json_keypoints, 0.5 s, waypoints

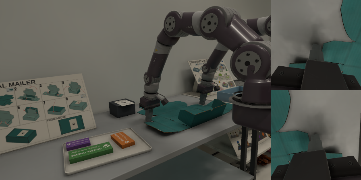R 568 -205 815, 22 1 -98, 3 -100 0, 0. L 550 221 815, 21 1 -98, 5 -100 0, 0. Base. Camera -199 715 1153, 85 -49 -20, -51 -86 -7
{"right": {"points": [542.1, -205.9, 931.9, 567.9, -195.3, 814.7, 568.6, -215.3, 814.8]}, "left": {"points": [524.3, 219.8, 932.0, 550.2, 211.2, 814.7, 549.1, 231.1, 814.7]}, "base": [0.0, 0.0, 0.000]}

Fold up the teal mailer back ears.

{"right": {"points": [541.7, -191.1, 930.9, 567.3, -180.4, 813.7, 568.0, -200.4, 813.8]}, "left": {"points": [525.4, 204.9, 931.0, 551.0, 196.1, 813.7, 550.0, 216.1, 813.7]}, "base": [-0.1, 0.0, 0.000]}
